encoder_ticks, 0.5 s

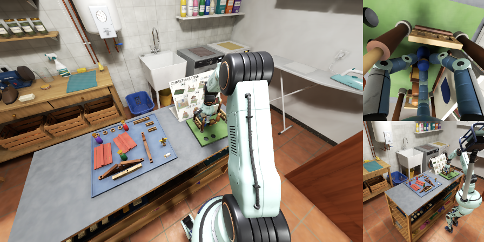R joints 27 34 93 3 46 -4, 470 -253 78, 0 -2 -100, 91 -42 1, 25, tips 0 -21 146, 18 10 146, -17 10 146. Torso joints 292. Base. Camera 41 171 684, 60 -33 -73, -48 -87 0
2359,2440,3106,2082,2571,1999,25,0,-21,146,18,10,146,-17,10,146,292,0,0,2048

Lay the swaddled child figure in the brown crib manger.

2360,2419,3102,2081,2596,1999,36,0,-26,147,23,13,147,-23,13,147,292,0,0,2048
